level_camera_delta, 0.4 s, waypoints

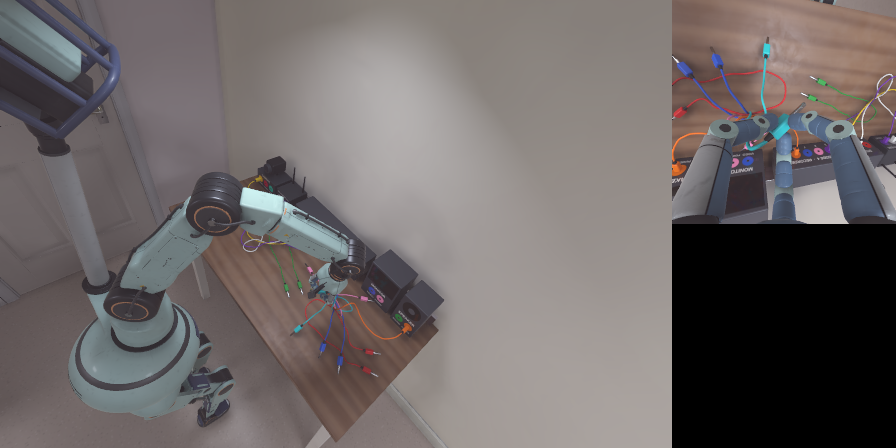R 112 862 514, -16 97 17, -27 -21 94, 14, tips 0 -16 146, 12 6 145, -12 7 144. Base. Camera 1889, 13 72 68, 98 -18 0

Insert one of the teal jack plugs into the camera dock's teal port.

R521397526527549493486t500514493i485493491m511489493 B500500500
